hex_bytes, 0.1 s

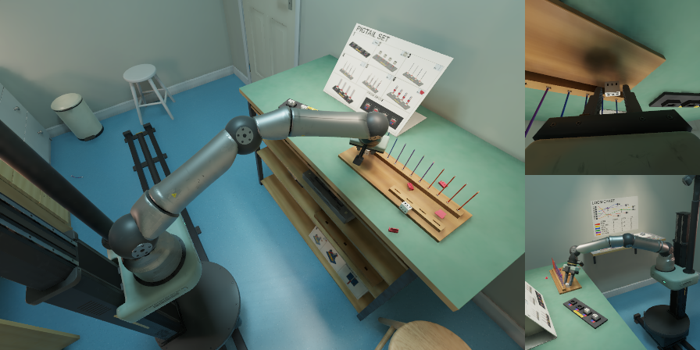R 326 659 641, 24 86 45, -88 0 48, 37. Base. Camera 697, -6 77 64, 100 8 0

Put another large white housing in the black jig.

7F9802801800800800FFA800800800
